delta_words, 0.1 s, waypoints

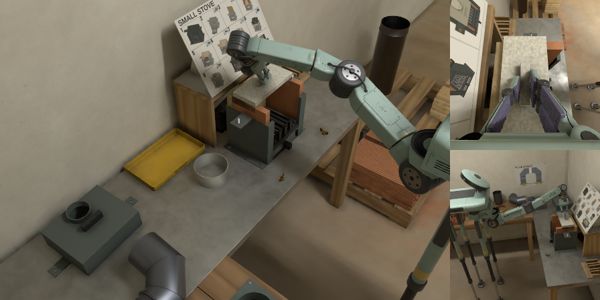R 104 960 1345, 37 83 43, 76 0 -65, 18. Base. Camera 1266, -3 71 71, 100 4 0

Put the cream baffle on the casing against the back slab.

R down 10 tipaway 0 close 9 B500500500
